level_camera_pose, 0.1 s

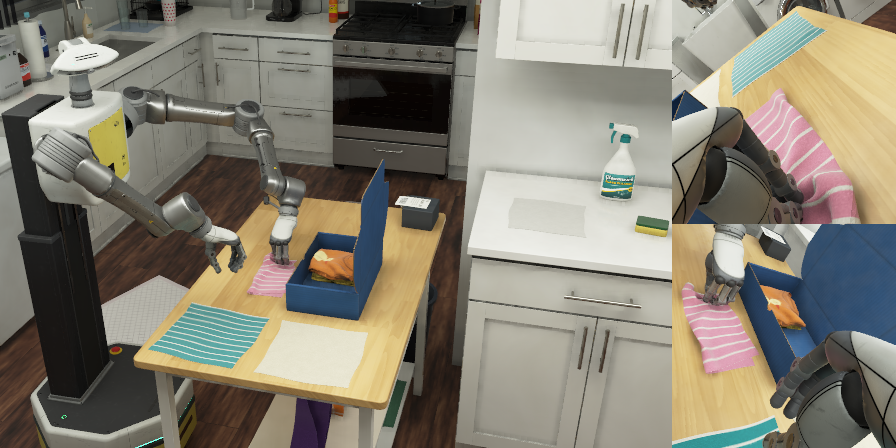R -309 1074 1867, 0 100 0, 88 0 47, 22, tips 15 31 134, 25 70 135, 7 69 136, -11 70 131. L -183 1227 2170, 0 100 0, 22 0 97, 0, tips 16 -37 133, 23 -47 133, 6 -48 134, -11 -51 132. Base. Camera 1245, 0 45 89, 100 0 0
R423768717500600500588500547022t500500500i500500500m500500500r500500500 L454807792500600500522500597000t500500500i500500500m500500500r500500500 B500500500

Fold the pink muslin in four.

R423768717500600500588500547023 L454804792500600499522501597000t500494498i500501500
